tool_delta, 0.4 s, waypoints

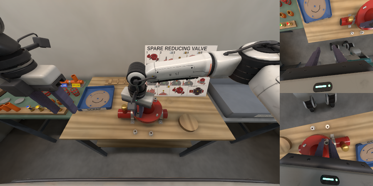R -9 441 247, 0 100 0, -94 0 34, 19. L -270 287 180, 0 100 0, 100 0 0, 55. Base. Head 0 48. Camera 565, 0 74 67, 100 0 0

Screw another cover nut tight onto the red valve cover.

R501500500500501502515 L500500500500500500500
